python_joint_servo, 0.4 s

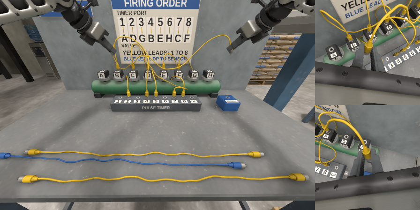R joints 119 36 -100 43 -72 66 -24, 683 -330 278, 71 20 -68, 43 -88 19, 16. L joints 122 30 -106 52 -63 61 -21, 672 202 269, 63 -35 -69, -60 -78 -16, 16. Torso joints 282. Base. Head 0 32. Camera 130 0 326, 84 0 -54, 0 -100 0
right.servo_j([2.085, 0.636, -1.747, 0.752, -1.252, 1.144, -0.426])
right.gripper.move(0.016)
left.servo_j([2.128, 0.531, -1.852, 0.915, -1.093, 1.070, -0.359])
left.gripper.move(0.016)
torso.move(0.282)
base.move(0.000, 0.000, 0.000)
head.move(0.001, 0.565)

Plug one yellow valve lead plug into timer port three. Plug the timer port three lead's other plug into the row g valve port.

right.servo_j([2.036, 0.536, -1.792, 0.841, -1.382, 0.817, 0.024])
right.gripper.move(0.000)
left.servo_j([2.134, 0.604, -2.005, 1.317, -1.359, 0.596, 0.223])
left.gripper.move(0.000)
